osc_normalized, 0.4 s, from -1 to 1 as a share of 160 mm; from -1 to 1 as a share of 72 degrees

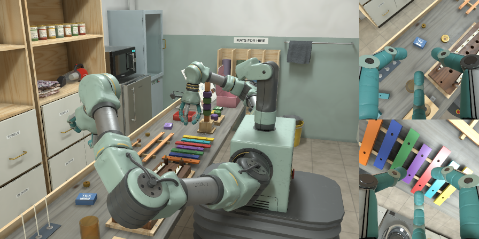R 420 -450 153, 11 11 -99, 6 -99 -11, 44, tips 0 -30 147, 25 15 146, -26 15 147. L 492 248 326, 53 -53 -67, -38 -85 37, 43, tips 0 30 147, 26 -15 146, -25 -15 147. Base. Camera -67 1060 665, 31 -90 -30, -94 -33 -1

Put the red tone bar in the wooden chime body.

[-0.068, -0.181, -0.359, -0.048, 0.049, -0.018, 0.38, 0.000, 0.000, 0.000, 0.000, 0.000, 0.000, 0.000, 0.000, 0.000, 0.000, 0.000, 0.000, 0.000, 0.000, 0.000, 0.38, 0.000, 0.000, 0.000, 0.000, 0.000, 0.000, 0.000, 0.000, 0.000, 0.000, 0.000, 0.000]
